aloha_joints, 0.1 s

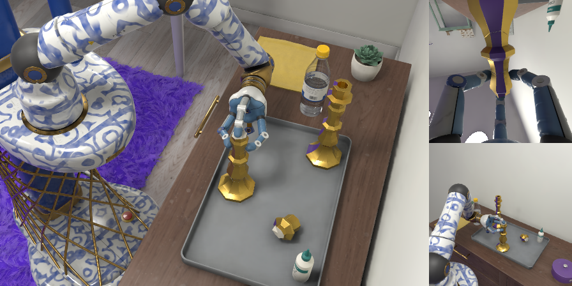R joints -49 57 6 90 106 -108 -84, 506 186 983, 49 -87 3, 71 42 57, 34, tips 0 -25 145, 22 12 146, -21 12 146. Torso joints 521. Base. Camera 939 -371 1835, -42 47 -77, 74 67 0
[-0.849, 1.000, 0.105, 1.574, 1.849, -1.886, -1.463, 0.24, 0.000, -0.025, 0.145, 0.022, 0.012, 0.146, -0.021, 0.012, 0.146, 0.521, 0.000, 0.000, 0.000]

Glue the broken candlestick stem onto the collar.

[-0.877, 1.003, 0.066, 1.569, 1.871, -1.860, -1.472, 0.13, 0.000, -0.016, 0.142, 0.011, 0.004, 0.141, -0.012, 0.007, 0.142, 0.520, 0.000, 0.000, 0.000]
